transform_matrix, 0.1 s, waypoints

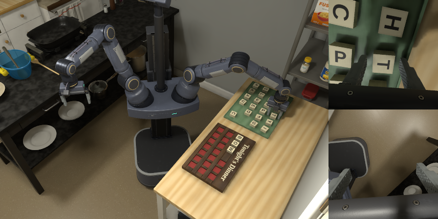R 312 -464 299, 0 0 -100, 0 -100 0, 110. L 305 653 30, 0 0 -100, 62 79 0, 54. Base. Camera 1422 -132 1338, -69 7 -72, 12 99 -2
right matrix: 1.000 0.000 -0.002 0.312 0.000 -1.000 0.001 -0.464 -0.002 -0.001 -1.000 0.299; gripper: 0.110
left matrix: -0.786 0.618 0.002 0.305 0.618 0.786 0.001 0.653 -0.001 0.002 -1.000 0.030; gripper: 0.054
base: 0.000 0.000 0.000

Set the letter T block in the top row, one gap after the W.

right matrix: 1.000 0.000 -0.001 0.312 0.000 -1.000 0.001 -0.464 -0.001 -0.001 -1.000 0.299
left matrix: -0.781 0.625 0.003 0.305 0.625 0.781 0.001 0.653 -0.001 0.003 -1.000 0.030; gripper: 0.024
base: 0.000 0.000 -0.001
